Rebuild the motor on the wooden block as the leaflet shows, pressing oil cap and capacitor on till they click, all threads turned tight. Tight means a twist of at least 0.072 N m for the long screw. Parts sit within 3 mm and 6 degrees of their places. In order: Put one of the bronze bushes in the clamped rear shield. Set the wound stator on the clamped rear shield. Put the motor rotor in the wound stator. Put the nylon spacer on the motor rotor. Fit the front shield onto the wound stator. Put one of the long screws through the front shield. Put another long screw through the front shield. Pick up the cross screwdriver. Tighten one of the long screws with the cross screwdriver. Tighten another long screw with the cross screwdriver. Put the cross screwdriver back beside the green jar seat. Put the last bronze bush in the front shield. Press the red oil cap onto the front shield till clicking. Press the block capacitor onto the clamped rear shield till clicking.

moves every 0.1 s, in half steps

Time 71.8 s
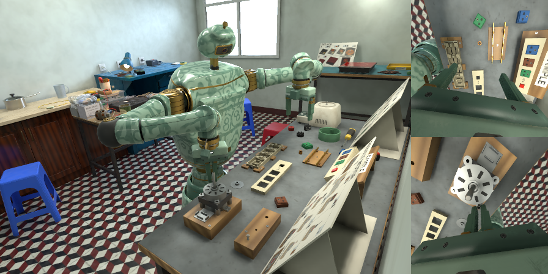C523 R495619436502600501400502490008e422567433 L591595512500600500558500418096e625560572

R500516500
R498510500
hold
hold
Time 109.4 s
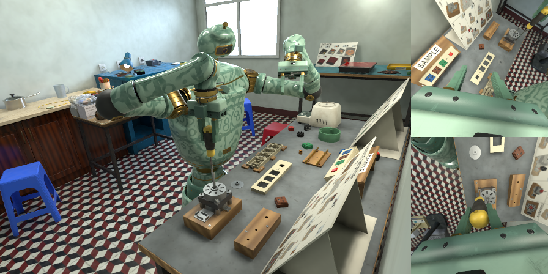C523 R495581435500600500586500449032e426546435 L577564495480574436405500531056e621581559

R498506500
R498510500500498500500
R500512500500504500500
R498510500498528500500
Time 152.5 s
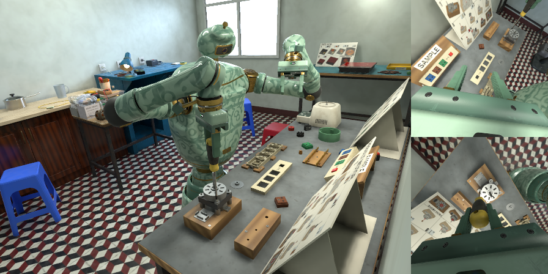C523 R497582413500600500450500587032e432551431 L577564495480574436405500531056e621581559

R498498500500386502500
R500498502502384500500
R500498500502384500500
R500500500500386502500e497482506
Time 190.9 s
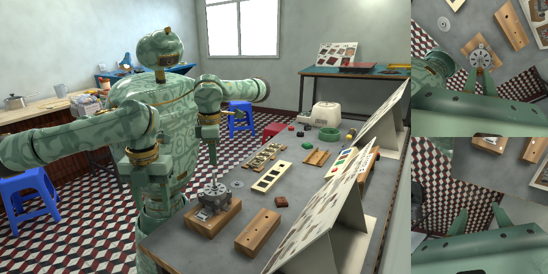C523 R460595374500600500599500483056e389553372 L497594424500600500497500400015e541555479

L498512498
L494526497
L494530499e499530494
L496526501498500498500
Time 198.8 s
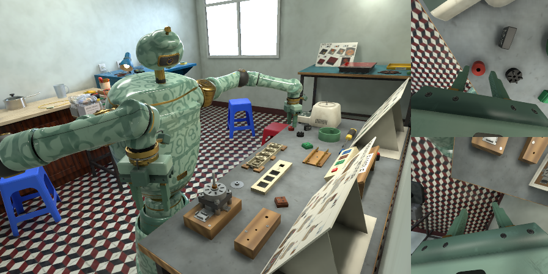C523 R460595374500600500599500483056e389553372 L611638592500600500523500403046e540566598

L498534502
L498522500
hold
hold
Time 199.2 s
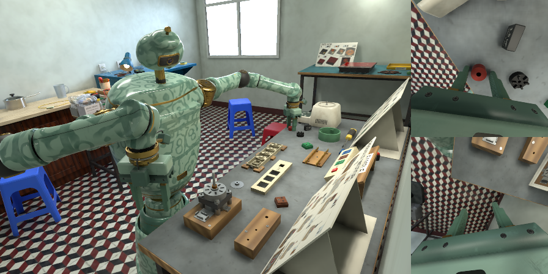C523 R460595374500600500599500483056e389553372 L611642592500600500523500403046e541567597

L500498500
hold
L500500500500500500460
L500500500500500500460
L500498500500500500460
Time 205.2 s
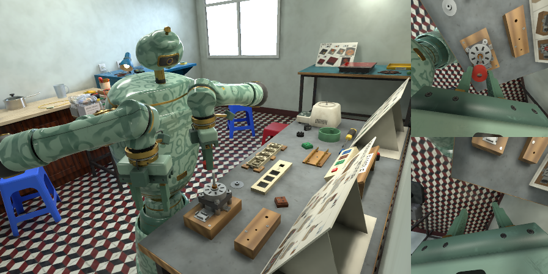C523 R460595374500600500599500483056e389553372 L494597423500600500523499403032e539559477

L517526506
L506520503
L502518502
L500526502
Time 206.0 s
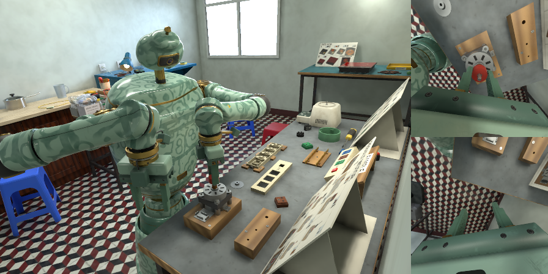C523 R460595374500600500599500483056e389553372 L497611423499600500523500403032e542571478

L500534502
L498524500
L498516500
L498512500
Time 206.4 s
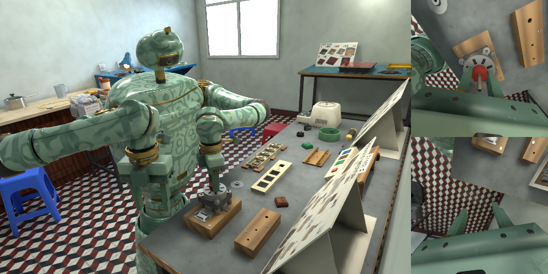C523 R460595374500600500599500483056e389553372 L497616423500600500523500403032e541575478

L500514502
hold
hold
hold
L500504502
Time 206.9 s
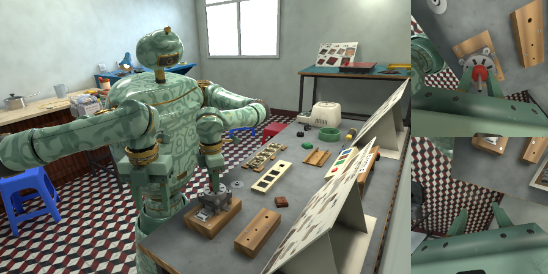C523 R460595374500600500599500483056e389553372 L497617423500600499523499403031e542575479

L500498502
L500496502
hold
hold
L500498500500500500515
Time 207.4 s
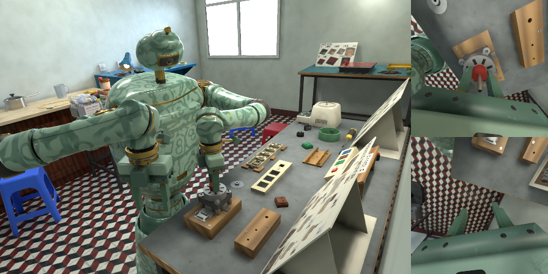C523 R460595374500600500599500483056e389553372 L497617423500600499523499403031e542575479

L500500500
hold
L498498502
L498480502
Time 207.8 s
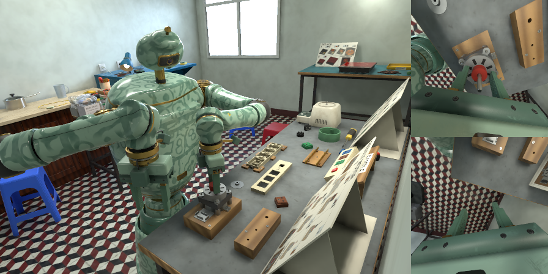C523 R460595374500600500599500483056e389553372 L497616423500600499523499403046e542575479

L498456502
L500426502e499444496
L507408507500496500500e505430503
L534426540500476500500e536434537
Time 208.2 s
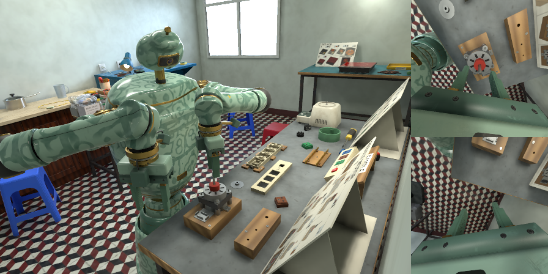C523 R460595374500600500599500483056e389553372 L498600425500600499526499403046e542564479

L561460574500456500500e562450570
L580484596500444500500e576464596
L583496602502440502500e574474611
L583500602502438502500e565480618
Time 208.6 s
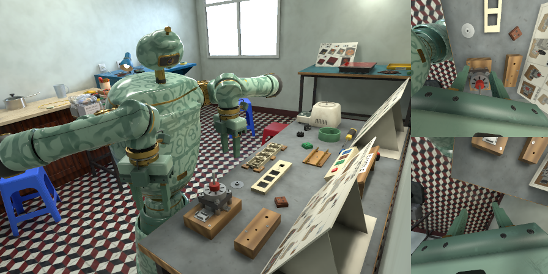C523 R460595374500600500599500483056e389553372 L514597444500600498562499422046e557556497

L583500603502438500500e551482620
L583500603504438499500
L583502605504438499500
L583502603502438500500
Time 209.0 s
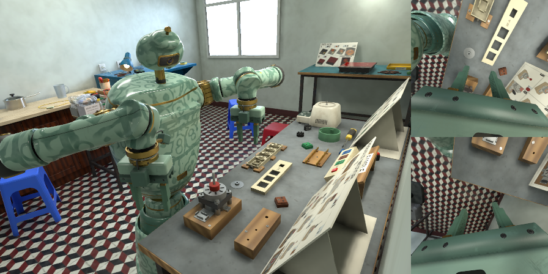C523 R460595374500600500599500483056e389553372 L532597465500600499590499457046e566553525

L583500603502438500500
L583500603502438500500
L583500603502438500500
L583502603502438500500
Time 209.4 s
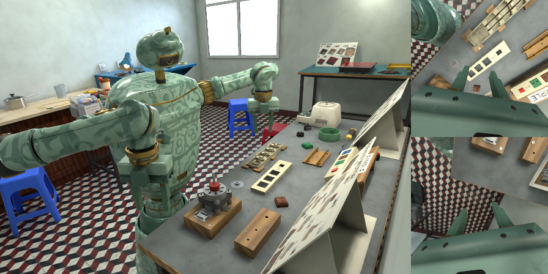C523 R460595374500600500599500483056e389553372 L547597484500600498600500495046e566553554

L585502605504438499500
L583502603504440499500
L583500603502438500500
L583500603502438498500
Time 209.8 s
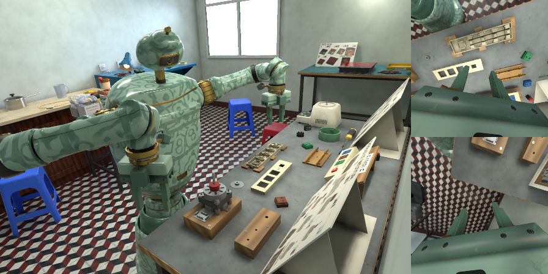C523 R460595374500600500599500483056e389553372 L567597508500600499590501544046e558557576

L583502605504438497500
L583502603504438499500
L583502603502438500500
L583502603502440498500
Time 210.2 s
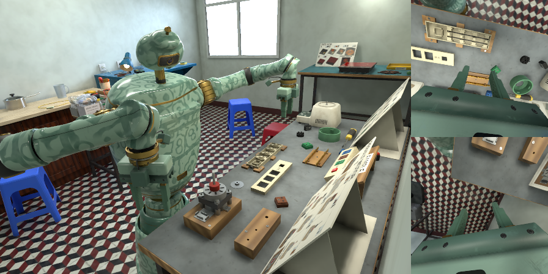C523 R460595374500600500599500483056e389553372 L585597529500600499562501578046e550562588

L583502605502438498500
L583502605504438499500
L583502603504438499500
L583500605504438497500
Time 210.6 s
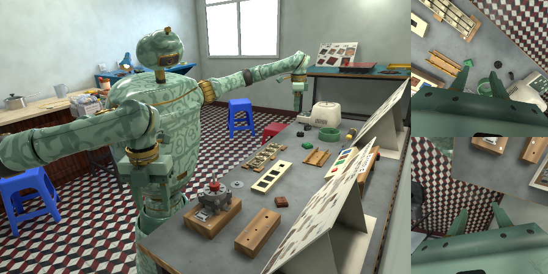C523 R460595374500600500599500483056e389553372 L602597550499600499522501598046e547564591

L581500604502440498500
L574500597502444498500
L564502582504452497500
L549502562504464497500
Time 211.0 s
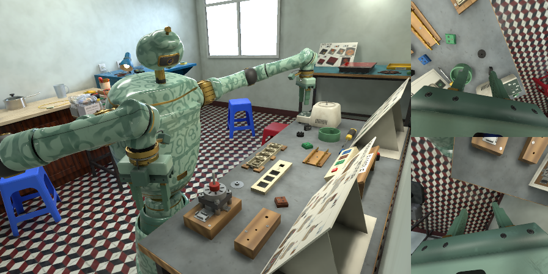C523 R460595374500600500599500483056e389553372 L617598568499600499484501599046e550563588

L532500542504476497500
L515500522504486497500
hold
L501500504
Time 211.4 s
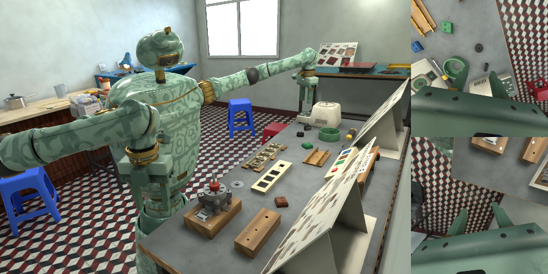C523 R460595374500600500599500483056e389553372 L620598572500600500476500597046e552562586

hold
B500501500
B500508500
B501521500
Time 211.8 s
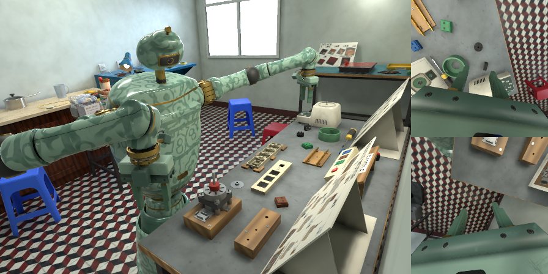C523 R461595375501600500599500483056e390553373 L621597574501600501476500597046e553562587

B502532500
B502536501
B502532501
B501520500
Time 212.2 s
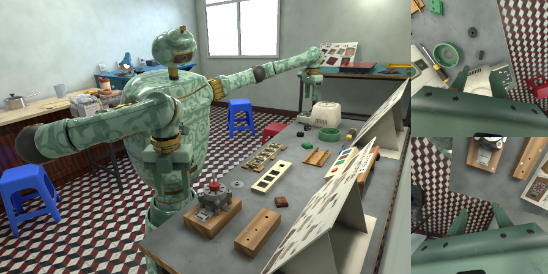C523 R472595386500600500599500483056e400553382 L632598585500600500476500597046e562562597

L495494495
hold
hold
hold
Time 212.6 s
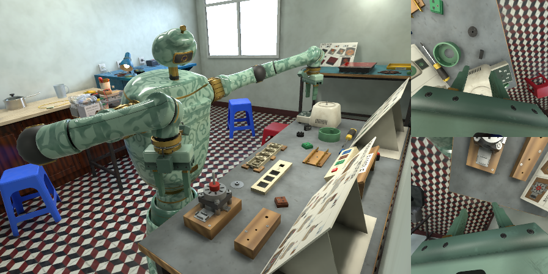C523 R471595386500600500599500483056e401553384 L631597585501600500476500597046e563562598

hold
hold
hold
L498518502500500500481
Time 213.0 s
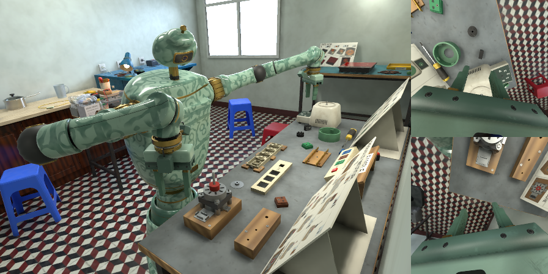C523 R472595386500600500599500483056e401553384 L632598585501600500476500597046e563562598

L497540505
L495564507
L493580507
L493584505
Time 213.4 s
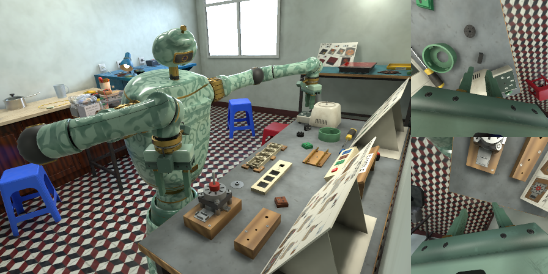C523 R472595386500600500599500483056e401553384 L631613586500600501476499597027e561565601

L493576507
L495556505
L496540503
L498532502
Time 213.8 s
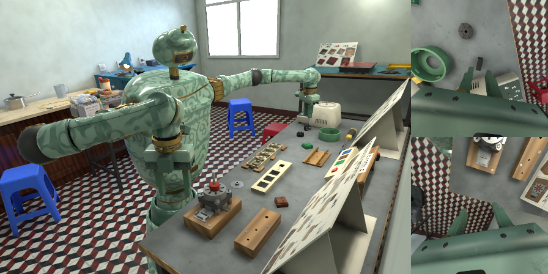C523 R472595386500600500599500483056e401553384 L630624586500600501476500597027e560567603

L498532502
L500528500
L500522500
L498512500
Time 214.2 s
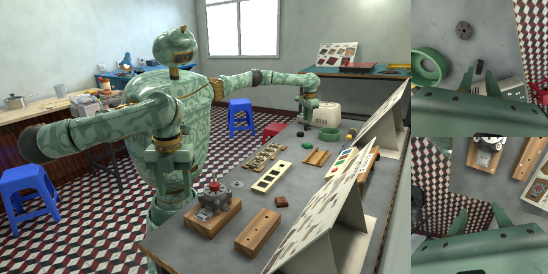C523 R472595386500600500599500483056e401553384 L630630587500600500476500597027e560568602

hold
hold
hold
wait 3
L500514502
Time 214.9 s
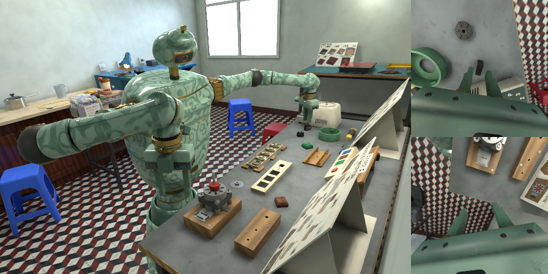C523 R472595386500600500599500483056e401553384 L630630587501600500476500597027e560568603

L500530502498498500500
L500538502
L500538502
L500530500500500500500
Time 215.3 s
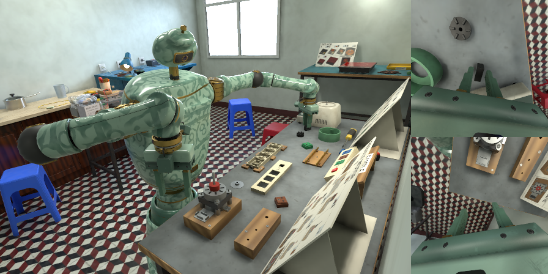C523 R472595386500600500599500483056e401553384 L630638587500600500475500597027e561569602

L498520498
L498508500
hold
hold
hold
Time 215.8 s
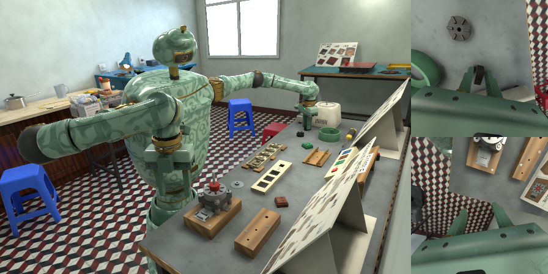C523 R472595386500600500599500483056e401553384 L630640587500600500475500597027e561570601

L500498500500500500473
hold
hold
hold
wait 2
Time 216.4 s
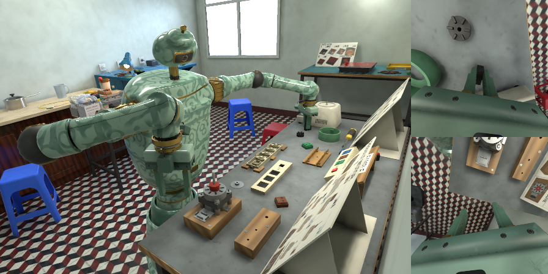C523 R472595386500600500599500483056e401553384 L630640587500600500475500597015e561570601

L500482500
L500460500
L495434495500506500500
L492420485500516500500
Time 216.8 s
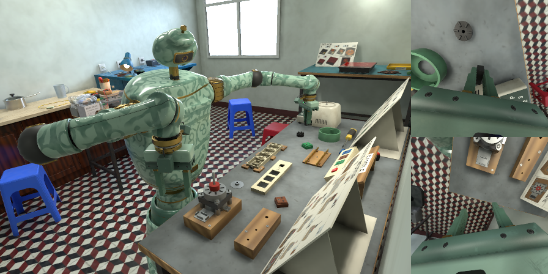C523 R472595386500600500599500483056e401553384 L630632586500600499476501597015e560568603

L481438466500538502500
L470466444500562502500
L464484432500574502500
L462490431498576502500
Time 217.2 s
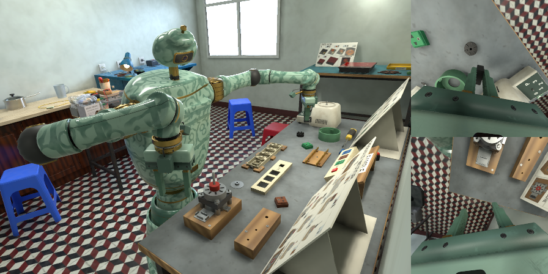C523 R472595386500600500599500483056e401553384 L624623574501600500522500598015e558567605

L464494430498576502500
L464496430498576502500
L462496431498576502500
L462494431498576502500
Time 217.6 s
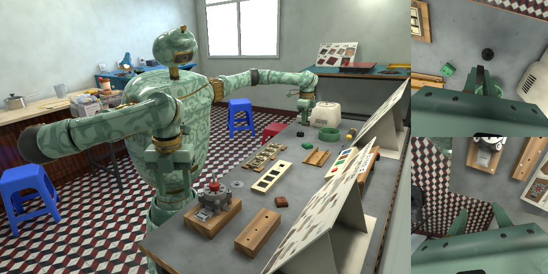C523 R472595386500600500599500483056e401553384 L616622560500600500570500571015e558567604

L462494433500576502500
L464496432500574502500
L464496432498574500500
L464494432498576500500e518494481
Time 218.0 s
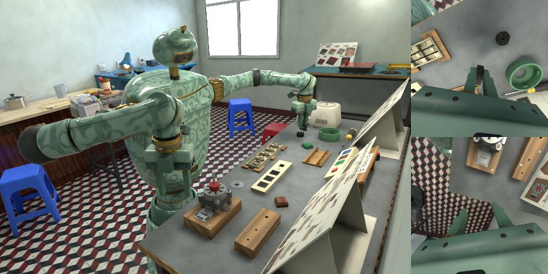C523 R472595386500600500599500483056e401553384 L608621545500600500597500523015e561567601

L464494432498574502500e523492475
L464494432500574502500e522492473
L462496433500574500500
L462494433498574500500
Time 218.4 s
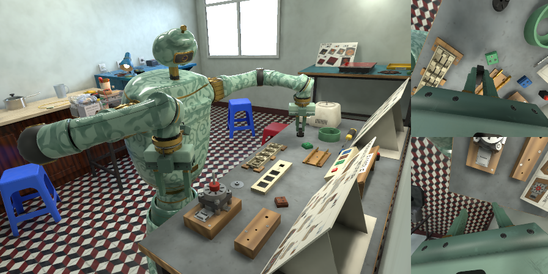C523 R472595386500600500599500483056e401553384 L600620531500600500595500468015e566566595

L462494433498576502500
L464494432500576502500
L464494430500574500500
L464494430498574500500
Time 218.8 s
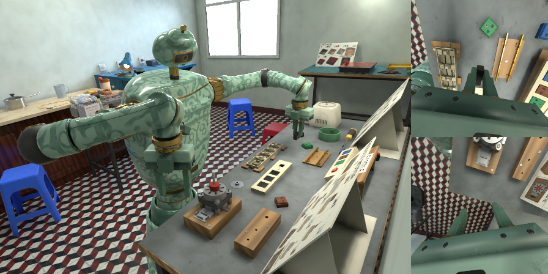C523 R472595386500600500599500483056e401553384 L593619516500600500564500423015e571566586

L462494433498576500500e523494450
L462494433498576502500
L464494432498574502500
L464496432500574500500
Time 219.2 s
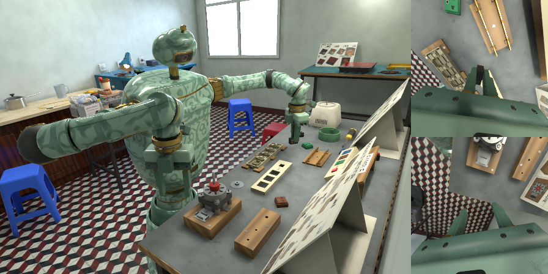C523 R472595386500600500599500483056e401552384 L585618502500600500513500401015e576565575

L464494432500574500500
L465494436498572500500
L470494446498560500500
L478496461498544500500
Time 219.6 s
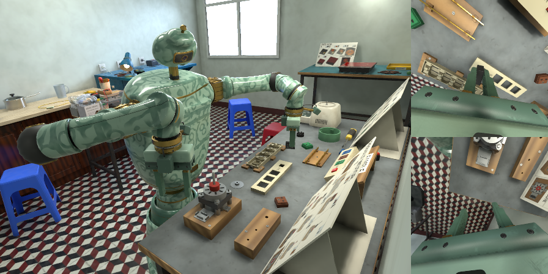C523 R472595386500600500599500483056e401552384 L578617489500600500465500406015e579567562

L489498479500524500500
hold
hold
hold
L498498500
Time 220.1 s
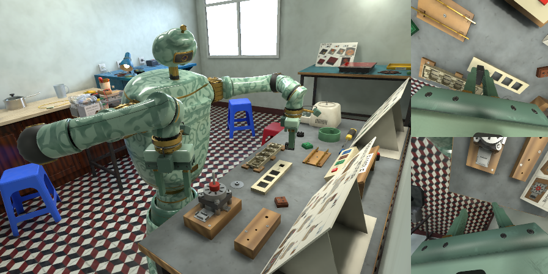C523 R472595386500600500599500483056e401553384 L577617487500600500459500409015e580567559

B500499499
B501492490
B502479473
B502465456
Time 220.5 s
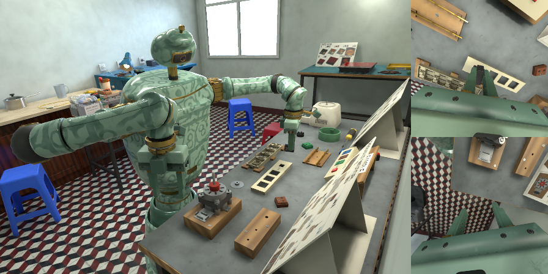C523 R465595383500600499598500480056e394552382 L574617480500600499456499410015e579567551

B502454445
B502450440
B502453442
B502461452
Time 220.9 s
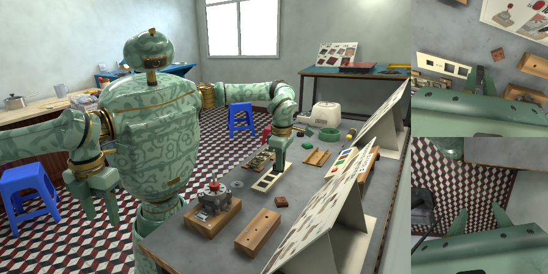C523 R428595365500600500593500463056e359553377 L552617442500600500441500419015e569567513

B502474468
B501488486
L505502505498500502500
hold
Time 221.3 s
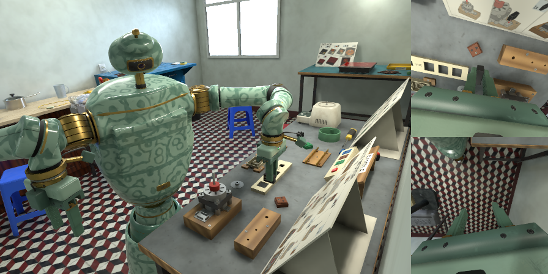C523 R416595361500600500591500458056e347553377 L544617431500600500437500423015e565567500

hold
hold
hold
hold
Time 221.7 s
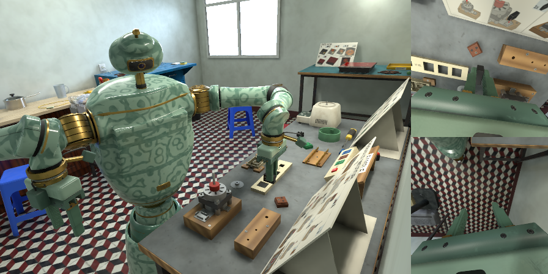C523 R416595361500600500591500458056e347553377 L544617431500600500437500423015e565567500

L483486494
L460472485
L436456475
L419446469
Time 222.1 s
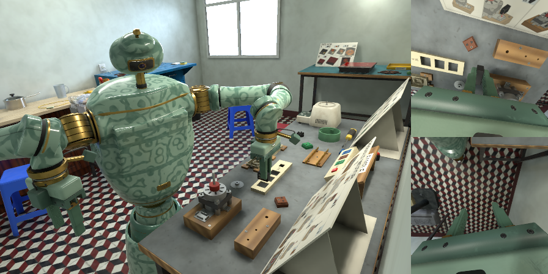C523 R416595361500600500591500458056e347553377 L536612428500600500437500423015e564564495

L406438465
L400434462
L393440458
L389452457
